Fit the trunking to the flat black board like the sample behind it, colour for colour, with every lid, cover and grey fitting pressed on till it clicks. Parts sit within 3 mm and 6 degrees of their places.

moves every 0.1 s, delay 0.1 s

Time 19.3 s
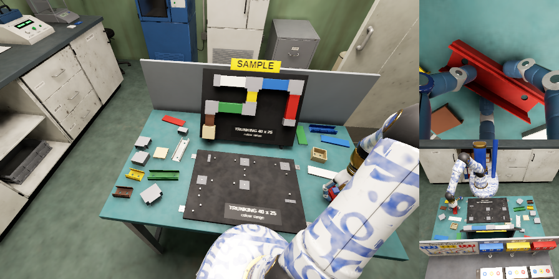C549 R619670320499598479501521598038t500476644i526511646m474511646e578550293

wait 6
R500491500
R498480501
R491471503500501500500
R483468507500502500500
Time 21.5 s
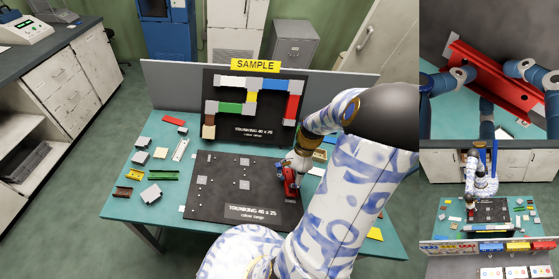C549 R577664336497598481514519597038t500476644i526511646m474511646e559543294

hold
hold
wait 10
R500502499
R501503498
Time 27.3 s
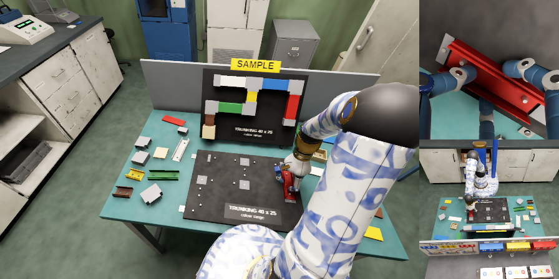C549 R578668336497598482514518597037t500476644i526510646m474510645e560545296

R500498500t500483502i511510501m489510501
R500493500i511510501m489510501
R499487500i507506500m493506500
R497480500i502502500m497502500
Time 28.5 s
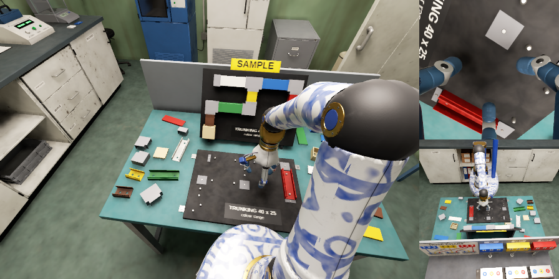C549 R545657338499599485513515598069t500458647i537521647m463521646e548539288

R440500499503499501500
R440500498
R440500498502500501500
R440500498502500501500
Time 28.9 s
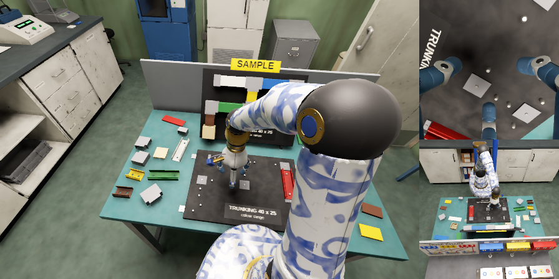C549 R518657338499599488513512598069t500458647i537521647m463521646e540539289

R441500497502499500500
R440500497503499501500
R441499497503500501500
R441499497502500501500
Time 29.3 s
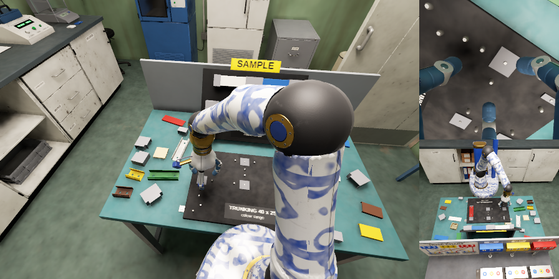C549 R492657337500600491512509599069t500458647i537521647m463521646e530541291

R440500497502499501500
R440500497503499501500
R441500496
R441500496502500500500
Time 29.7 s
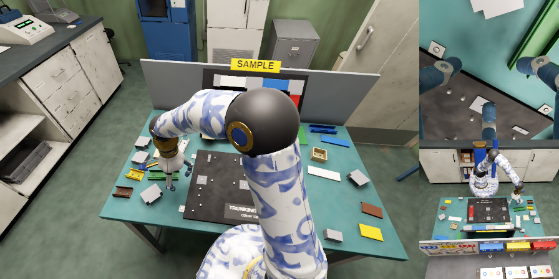C549 R466656335500600494511506599069t500458647i537521647m463521646e519546295

R440500497503500500500
R441500497503500501500
R442499497503499501500
R446500498
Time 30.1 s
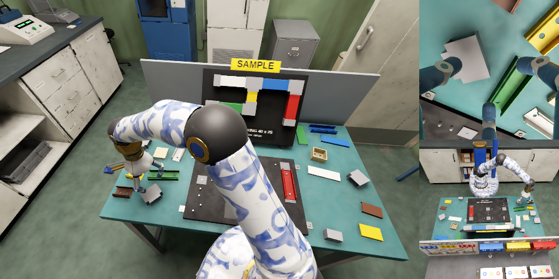C549 R440657334501600497511503599069t500458647i537521647m463521646e504555298

R451501499502500501500
R460503500502500501500
R469506500502499501500
R482510500
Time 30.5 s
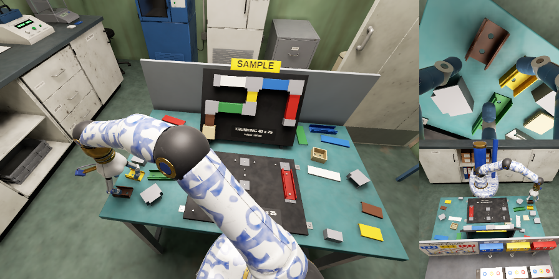C549 R420658333501600499511501599069t500458647i537521647m463521646e490567299

R493512501
R498508501
hold
hold
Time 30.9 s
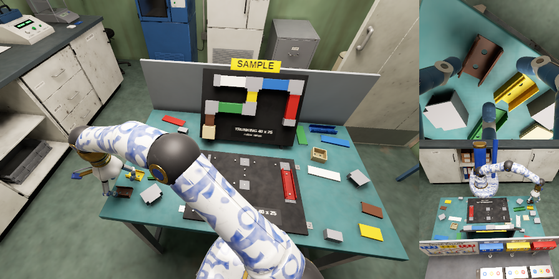C549 R417662333500600499510501599069t500458647i537521647m463521646e485572299

hold
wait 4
R501500497
R502504495500501500500
R502515496
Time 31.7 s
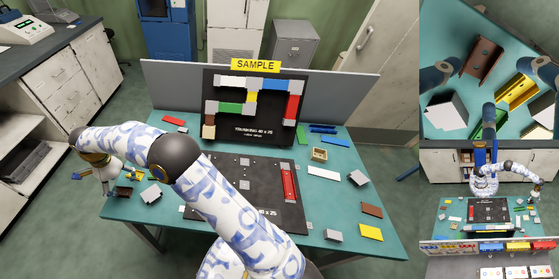C549 R417662333500600500510500599069t500458647i537521647m463521646e486571299

R501524499
R500520500e498509505
R500511500e500505504
Re500501501
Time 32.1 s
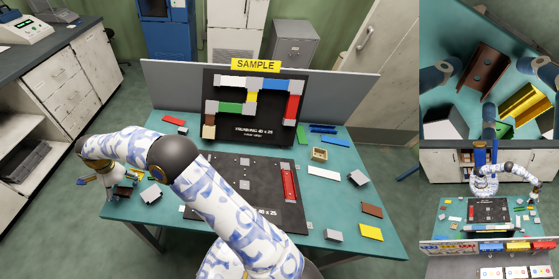C549 R417669332500600500511500599069t500458647i537521647m463521646e485573300

hold
hold
R500501500t500503500i498499500m502499500
R500502500t500508500i493496500m507496500
Rt500512500i490494500m510494500
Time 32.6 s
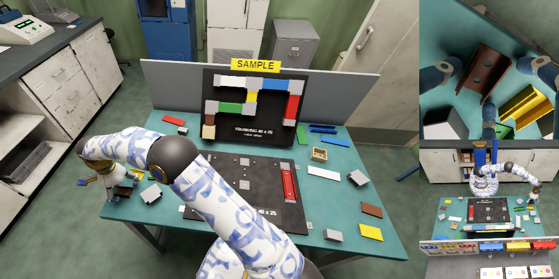C549 R417670332500600500511500599068t500458647i536521647m463521646e484574300

Rt500511500i490494500m510494500
Rt500501499i498499499m502499499
Rt500504498i496496498m504497498
Rt500505498m503496498
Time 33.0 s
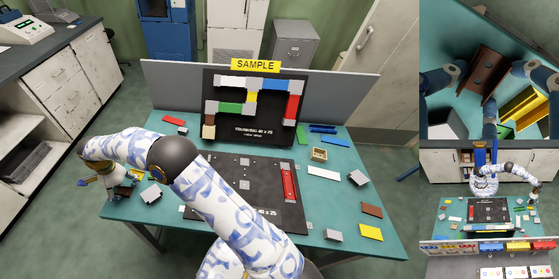C549 R417671332500600500511500599053t500465647i529518647m470518647e484574300

Rt500508498i495495498m505495498
Rm504496499
Ri496495499m503496500
Ri497494499m501496500
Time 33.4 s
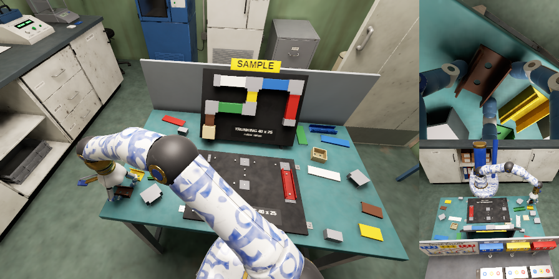C549 R417671332500600500511500599050t500465647i528518646m473517645e484574300

hold
R500498500
R501491499
R502482499500499500500
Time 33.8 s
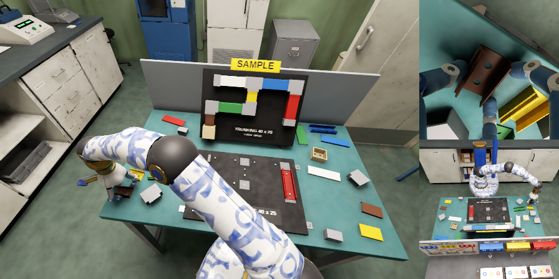C549 R417670332500600500511500599050t500465647i528517646m473517646e484574300

R508473499500495500500
R517469500500490500500i498493499m500496499
R532473499500482499500
R544483498500474499500
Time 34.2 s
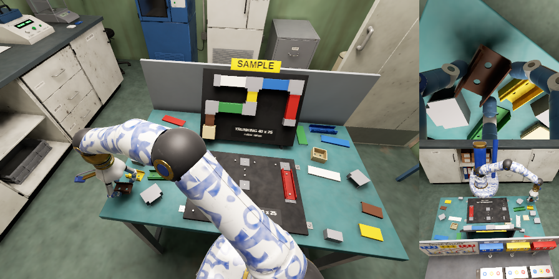C549 R421660332499600500503500600050t500465647i528517646m473517646e490567299

R549491498500470499500
R549496498499469498500
R550499498499469498500
R550500498499469498500
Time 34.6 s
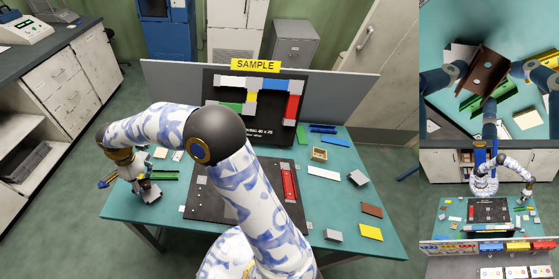C549 R441655331500600501461499592050t500465647i528517646m473517646e505554297

R551500498499469498500e536484498
R550500498499469499500
R550500498499469499500
R550501497499469499500
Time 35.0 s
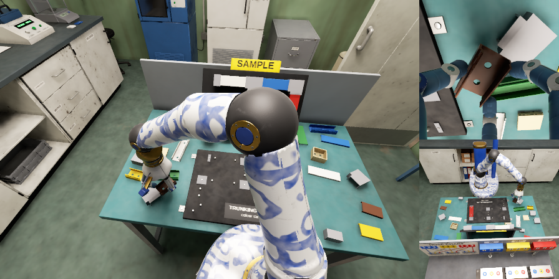C549 R462655330500600501424499565050t500465647i528517646m473517646e521545295

R548503498499471499500
R544505498500473498500
R534511498500479498500
R523517499499486499500
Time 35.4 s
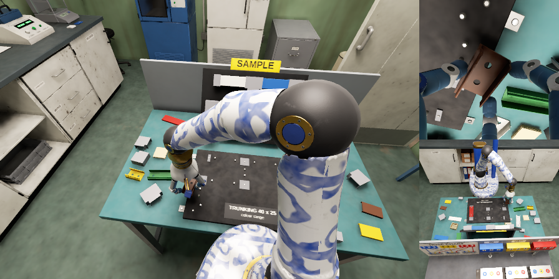C549 R483656329500600502403499526050t500465647i528517646m473517646e532540290

R512518500499493499500
R504515500500498500500
R500509500
hold
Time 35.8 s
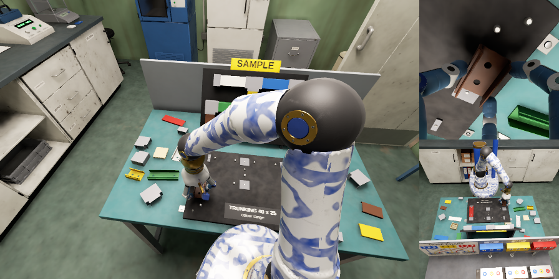C549 R489663328500600501401500512050t500465647i528517646m473517646e534541293

hold
hold
R499500499
R499501498500501500500
hold
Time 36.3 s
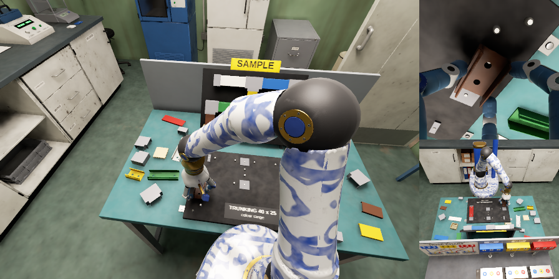C549 R489664328500600502401499513050t500465647i528517646m473517646e534542294

R500500499
R500501500
R500503500
R500505500
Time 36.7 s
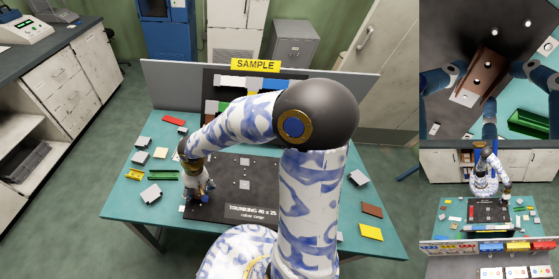C549 R489664328500600502401500514050t500465647i528517646m473517646e533542294

R500506500
R500505500
R500504500
R500503500
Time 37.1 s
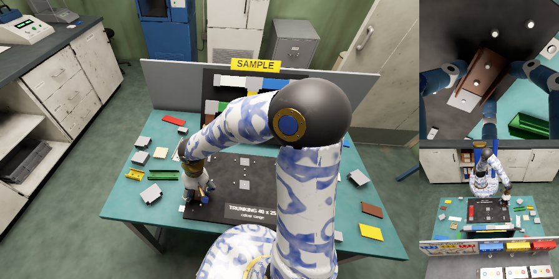C549 R489667328500600501401499514050t500465647i528517646m473517646e533543295

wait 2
R500500500t500504499i499497499m500498500
Rt500501500i500500501m501500500
R500499500t500499500i501500500m499500500
R500497499t500499500i502501500m498501500
R500492499t500498500i502501500m497501500
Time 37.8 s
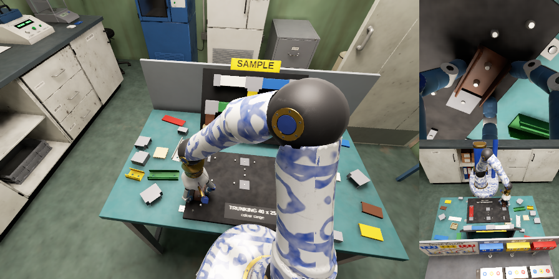C549 R489667328500600501401500514052t500463647i528518646m473517646e533543296

R500487500t500497500i503501500m497501500
R498481501500501500500t500494500i507503500m493503500
R493478504500503500500t500496500
R478481511500507500500m495502501
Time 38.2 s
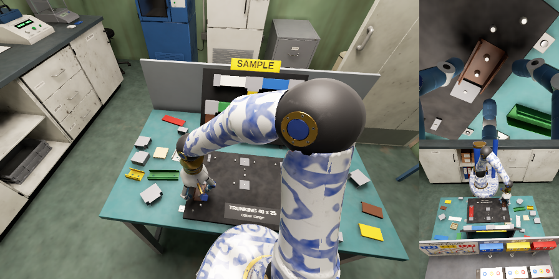C549 R488660328500600502401499515062t500459647i533520646m468519646e534541292

R464489518499512500500m497501501
R455496524499515500500
R452499525500516500500
R454500523500515501500
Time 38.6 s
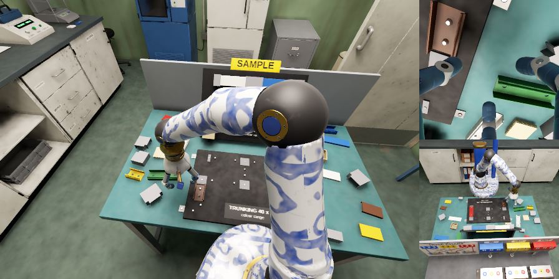C549 R472656336501600500406501533068t500458647i536521646m464521647e528545297

R460501520501513501500
R468505516501510501500
R475509512501508501500
R486513508
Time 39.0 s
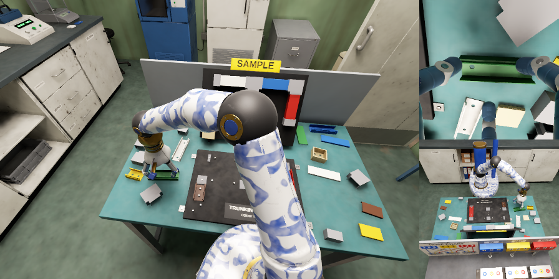C549 R456658344500600499413501549068t500458647i536521646m464521647e516554306

R495513503
R500508500
hold
R500500500500501500500
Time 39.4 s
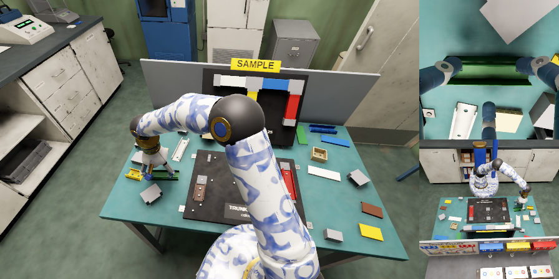C549 R453662346500600500414500551068t500458647i536521646m464521647e513558308

hold
hold
R500503499
R500508499
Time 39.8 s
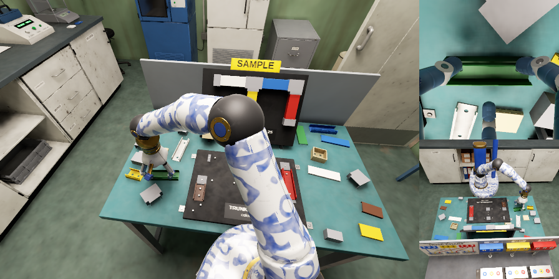C549 R453662346500600500415500552068t500458647i536521646m464521647e513558309

R500514500
R500516500
R500513500
R501508500
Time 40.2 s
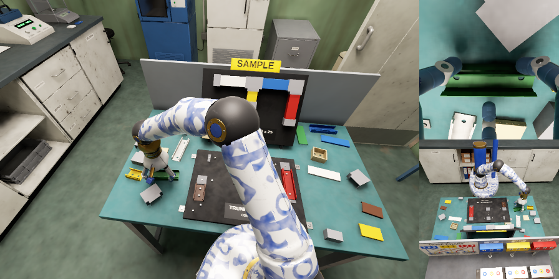C549 R453668345500600500415500552068t500458647i536521646m464521647e511560310

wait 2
R500500500
hold
Rt500503500i498499500m503499500
R500501500t500509500i493496500m508496500
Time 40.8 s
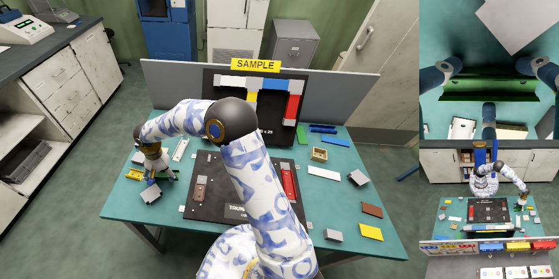C549 R453670346500600500415500552068t500458647i536521646m464521647e511561311

R500502500t500512500i490494500m511494500
Rt500511500i490494500m510494500
Rt500502499i498499500m503498499
Rt500503498i496499498m507495497
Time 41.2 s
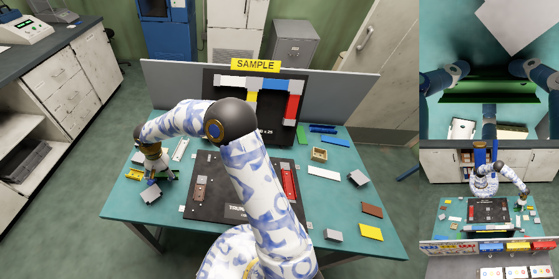C549 R453670346500600500415500552052t500467648i529516647m469518648e511561311

Ri496500498
Rt500508498i492498498m511493497
Ri493499499m510493498
Rt500507499
